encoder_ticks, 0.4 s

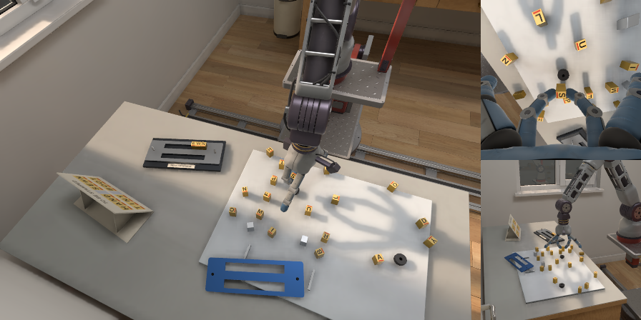R joints -5 28 117 0 36 20, 772 46 86, -1 0 -100, 96 -26 -1, 126, tips 18 -98 131, 18 104 128, -18 15 149, -18 -15 149. Torso joints 386. Camera 1184 108 758, -50 -29 -82, -39 92 -8
1988,2368,3375,2052,2453,2278,126,18,-98,131,18,104,128,-18,15,149,-18,-15,149,386

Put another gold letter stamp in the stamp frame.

2113,2369,3371,2048,2453,2564,126,18,-98,131,18,104,129,-18,4,146,-18,-4,146,386
